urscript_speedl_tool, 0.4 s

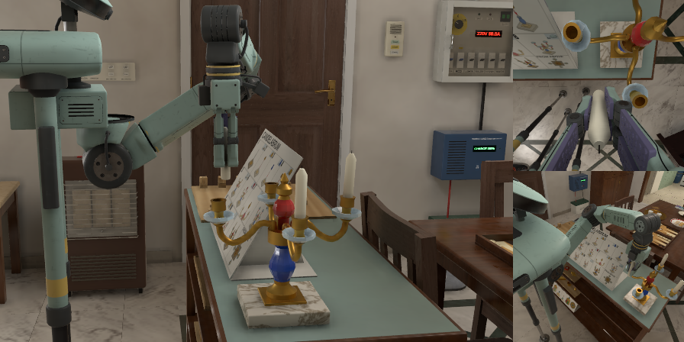R -56 229 1206, 3 100 1, 15 1 -99, 17. Base. Camera 515, 0 21 98, 100 -2 0

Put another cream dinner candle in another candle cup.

speedl(in_tool([-0.051, 0.171, 0.025, -0.01, 0.00, 0.02]), a=5)
rq_move(232)
set_base([0.000, 0.000, 0.000])
